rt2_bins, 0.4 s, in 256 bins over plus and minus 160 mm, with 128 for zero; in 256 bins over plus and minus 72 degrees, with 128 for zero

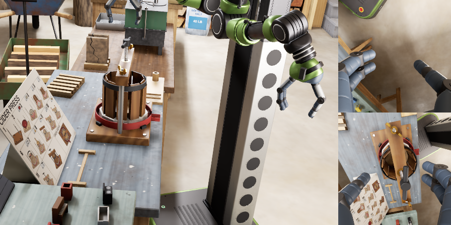R 357 -216 419, -6 2 -100, -90 44 6, 86, tips 0 -50 146, 12 53 147, -12 53 147. L 38 508 360, 0 0 -100, -60 80 0, 63, tips 0 41 145, 12 -39 146, -12 -39 146. Base. Camera 838 1478 905, -35 -83 -44, -93 35 8

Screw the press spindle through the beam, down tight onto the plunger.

0 145 89 132 129 127 128 74 128 127 128 128 128 128 128 128 128 129 128 128 128 128 128 127 128 128 128 128 128 128 128 128 128 128 128 128
